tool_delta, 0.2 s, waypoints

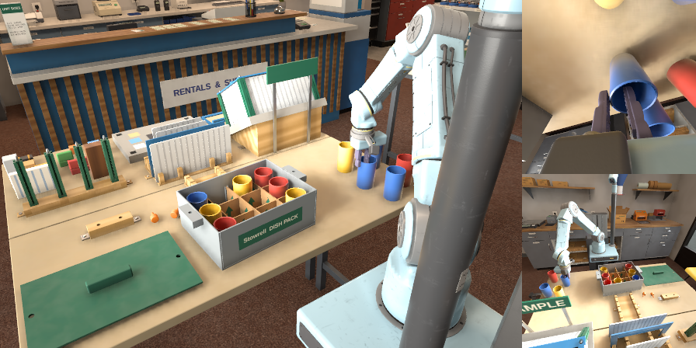R 288 570 1053, 0 100 -1, 94 0 35, 19. Base. Camera 661, -1 50 87, 100 3 0

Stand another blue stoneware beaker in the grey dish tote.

R500501506500500500500 B500500500
